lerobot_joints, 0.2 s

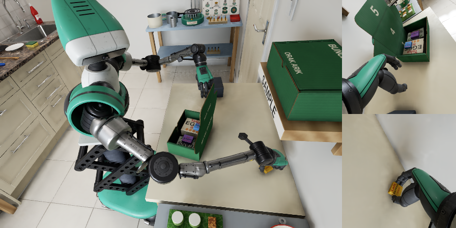R joints 68 46 -53 57 75 -52 -17, 684 -371 20, 0 -1 -100, 95 31 0, 35, tips 15 20 125, 24 69 125, 6 70 125, -10 42 57, -22 41 51. L joints 64 29 -40 93 81 -90 -41, 521 60 141, 0 1 -100, -3 100 1, 54, tips 15 -12 125, 24 -81 126, 7 -81 125, -10 -40 66, -22 -39 59. Torso joints 192. Base. Camera 293 -746 784, 4 73 -69, 98 -16 -11
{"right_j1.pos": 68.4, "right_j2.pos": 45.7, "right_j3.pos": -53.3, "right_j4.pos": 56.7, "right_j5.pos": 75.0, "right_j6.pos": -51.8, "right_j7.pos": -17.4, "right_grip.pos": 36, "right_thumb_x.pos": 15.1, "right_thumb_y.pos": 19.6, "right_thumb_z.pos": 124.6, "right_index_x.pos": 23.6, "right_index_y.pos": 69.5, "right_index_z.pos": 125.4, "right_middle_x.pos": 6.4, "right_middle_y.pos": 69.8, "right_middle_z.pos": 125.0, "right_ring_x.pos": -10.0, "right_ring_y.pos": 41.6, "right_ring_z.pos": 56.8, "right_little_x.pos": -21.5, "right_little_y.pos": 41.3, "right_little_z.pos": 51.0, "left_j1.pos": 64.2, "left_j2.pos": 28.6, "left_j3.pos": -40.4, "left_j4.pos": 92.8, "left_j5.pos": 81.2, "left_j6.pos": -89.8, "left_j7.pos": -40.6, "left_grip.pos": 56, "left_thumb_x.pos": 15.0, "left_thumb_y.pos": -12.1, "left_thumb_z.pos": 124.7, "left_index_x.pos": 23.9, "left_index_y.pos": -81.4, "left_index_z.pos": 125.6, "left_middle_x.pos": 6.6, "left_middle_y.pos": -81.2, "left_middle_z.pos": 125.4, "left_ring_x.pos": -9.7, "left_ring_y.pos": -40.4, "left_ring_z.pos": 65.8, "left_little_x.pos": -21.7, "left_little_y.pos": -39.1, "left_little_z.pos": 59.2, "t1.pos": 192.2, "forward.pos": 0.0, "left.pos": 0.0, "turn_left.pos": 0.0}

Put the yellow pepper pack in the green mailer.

{"right_j1.pos": 68.8, "right_j2.pos": 48.4, "right_j3.pos": -52.8, "right_j4.pos": 61.4, "right_j5.pos": 74.5, "right_j6.pos": -54.0, "right_j7.pos": -14.7, "right_grip.pos": 21, "right_thumb_x.pos": 16.0, "right_thumb_y.pos": 31.8, "right_thumb_z.pos": 122.6, "right_index_x.pos": 22.7, "right_index_y.pos": 62.1, "right_index_z.pos": 123.7, "right_middle_x.pos": 6.2, "right_middle_y.pos": 64.3, "right_middle_z.pos": 123.4, "right_ring_x.pos": -10.0, "right_ring_y.pos": 42.6, "right_ring_z.pos": 55.8, "right_little_x.pos": -21.2, "right_little_y.pos": 41.5, "right_little_z.pos": 50.6, "left_j1.pos": 64.2, "left_j2.pos": 28.7, "left_j3.pos": -40.4, "left_j4.pos": 92.9, "left_j5.pos": 81.2, "left_j6.pos": -89.8, "left_j7.pos": -40.5, "left_grip.pos": 57, "left_thumb_x.pos": 15.1, "left_thumb_y.pos": -12.0, "left_thumb_z.pos": 124.7, "left_index_x.pos": 23.9, "left_index_y.pos": -81.5, "left_index_z.pos": 125.6, "left_middle_x.pos": 6.5, "left_middle_y.pos": -81.8, "left_middle_z.pos": 125.4, "left_ring_x.pos": -9.8, "left_ring_y.pos": -40.5, "left_ring_z.pos": 65.9, "left_little_x.pos": -21.4, "left_little_y.pos": -39.1, "left_little_z.pos": 58.8, "t1.pos": 192.2, "forward.pos": 0.0, "left.pos": -0.1, "turn_left.pos": 0.0}
